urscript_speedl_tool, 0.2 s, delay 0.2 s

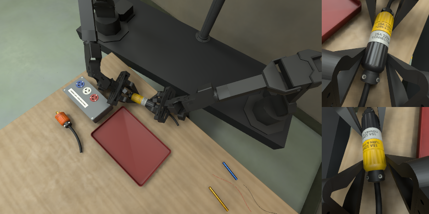R -50 652 304, 70 71 -13, -32 15 -94, 37. L 19 651 275, -63 73 27, 34 -6 94, 37. Camera 1519, 9 92 37, 99 -10 0

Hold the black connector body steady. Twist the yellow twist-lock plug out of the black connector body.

speedl(in_tool([0.000, -0.024, 0.002, -0.60, -0.05, -0.12]), a=5) # right
rq_move(150) # right
speedl(in_tool([0.001, 0.003, 0.001, -0.20, -0.02, 0.22]), a=5) # left
rq_move(150) # left
